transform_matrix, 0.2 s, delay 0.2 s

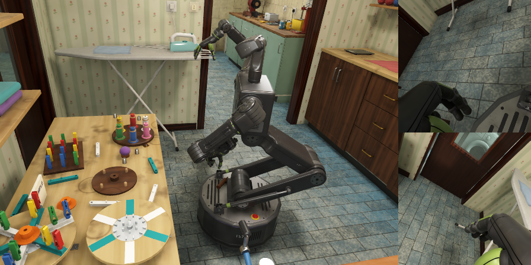R 285 -401 987, 0 0 -100, 100 0 0, 96, tips 15 -12 123, 21 106 124, 4 106 125, -13 107 122, -28 104 102. L 168 -58 411, -7 5 -100, -83 54 9, 41, tips 15 -19 124, 23 -74 125, 6 -74 125, -10 -40 66, -22 -39 60. Base. Camera 231 1383 1437, 3 -87 -49, -100 -6 5
right matrix: 0.000 1.000 0.001 0.285 1.000 0.000 0.002 -0.401 0.002 0.001 -1.000 0.987; gripper: 0.096; thumb: 0.015 -0.012 0.123; index: 0.021 0.106 0.124; middle: 0.004 0.106 0.125; ring: -0.013 0.107 0.122; little: -0.028 0.104 0.102
left matrix: -0.547 -0.834 -0.071 0.168 -0.837 0.544 0.048 -0.058 -0.001 0.085 -0.996 0.411; gripper: 0.041; thumb: 0.015 -0.019 0.124; index: 0.023 -0.074 0.125; middle: 0.006 -0.074 0.125; ring: -0.010 -0.040 0.066; little: -0.022 -0.039 0.060
base: 0.000 0.000 0.000

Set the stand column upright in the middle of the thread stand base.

right matrix: 0.000 1.000 0.000 0.285 1.000 0.000 0.002 -0.401 0.002 0.000 -1.000 0.987
left matrix: -0.549 -0.832 -0.074 0.147 -0.836 0.548 0.039 -0.063 0.008 0.083 -0.997 0.367; index: 0.023 -0.075 0.125; little: -0.021 -0.039 0.059
